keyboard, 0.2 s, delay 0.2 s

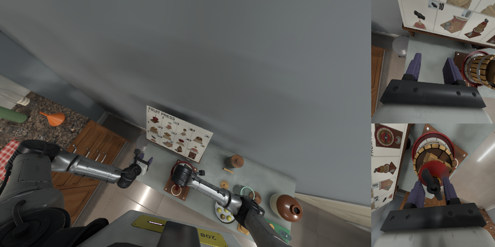R -18 752 -14, 0 100 0, 26 0 -96, 42. L -238 781 75, 25 77 59, 92 0 -39, 50. Base. Head 11 69. Camera 1023, 0 93 36, 100 0 0

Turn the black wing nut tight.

R> w1 x40
